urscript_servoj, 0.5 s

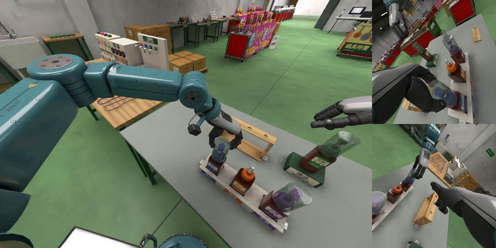R joints 125 78 -99 111 114 -69 -22, 441 -310 1093, 0 0 -100, 58 82 0, 0, tips 65 96 80, 22 54 79, 5 54 83. L joints 105 22 -96 105 92 -48 7, 427 -51 997, -2 0 -100, -21 98 0, 45, tips 15 -16 124, 24 -76 126, 6 -77 125. Torso joints 283. Base. Head 12 45. Camera 157 17 1341, 70 15 -70, 21 -98 0
servoj([2.1822, 1.3678, -1.7360, 1.9436, 1.9959, -1.2032, -0.3808]) # right
rq_move(255) # right
set_thumb([0.065, 0.096, 0.080]) # right
set_index([0.022, 0.054, 0.079]) # right
set_middle([0.005, 0.054, 0.083]) # right
servoj([1.8380, 0.3822, -1.6790, 1.8396, 1.6096, -0.8379, 0.1174]) # left
rq_move(135) # left
set_thumb([0.015, -0.016, 0.124]) # left
set_index([0.024, -0.076, 0.126]) # left
set_middle([0.006, -0.077, 0.125]) # left
set_torso([0.283])
set_base([0.000, 0.000, 0.0000])
set_head([0.2102, 0.7785])

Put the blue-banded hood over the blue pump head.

servoj([1.8260, 0.3818, -1.6862, 1.8403, 1.5940, -0.8293, 0.1205]) # left
rq_move(129) # left
set_thumb([0.015, -0.015, 0.125]) # left
set_index([0.024, -0.078, 0.126]) # left
set_middle([0.006, -0.078, 0.125]) # left
set_base([0.000, 0.000, -0.0001])
